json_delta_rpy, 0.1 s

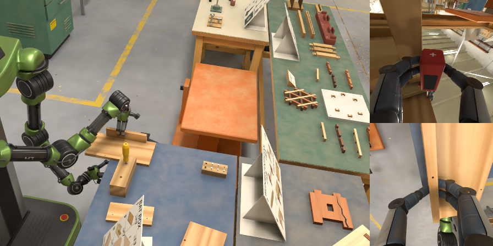R 453 315 835, 0 -11 -99, -1 -99 11, 9, tips 0 -10 143, 12 16 146, -12 16 145. L 401 307 571, 89 34 30, -36 93 0, 35, tips 0 27 145, 12 -26 146, -12 -26 146. Base. Camera 873 -1064 2108, -6 77 -64, 98 16 9

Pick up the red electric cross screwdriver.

{"right": {"grip": 0.00}, "left": {"grip": 0.16}}
